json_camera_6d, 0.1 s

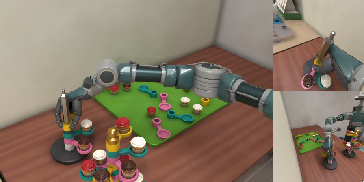R -229 110 996, -18 97 19, -95 -21 22, 22, tips 16 28 124, 24 63 125, 7 68 124, -10 43 56, -22 42 51. Base. Camera 778, 4 -83 -56
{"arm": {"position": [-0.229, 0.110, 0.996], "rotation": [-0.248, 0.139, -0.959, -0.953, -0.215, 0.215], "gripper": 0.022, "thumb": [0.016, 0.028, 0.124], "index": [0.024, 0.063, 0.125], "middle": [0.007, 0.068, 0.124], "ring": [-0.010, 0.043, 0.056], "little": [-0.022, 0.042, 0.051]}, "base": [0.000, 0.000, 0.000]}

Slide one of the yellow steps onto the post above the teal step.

{"arm": {"position": [-0.229, 0.122, 1.004], "rotation": [-0.249, 0.140, -0.958, -0.952, -0.215, 0.216], "gripper": 0.007, "thumb": [0.016, 0.045, 0.119], "index": [0.023, 0.059, 0.123], "middle": [0.006, 0.056, 0.120], "ring": [-0.011, 0.042, 0.056], "little": [-0.021, 0.042, 0.051]}, "base": [0.000, 0.000, 0.000]}
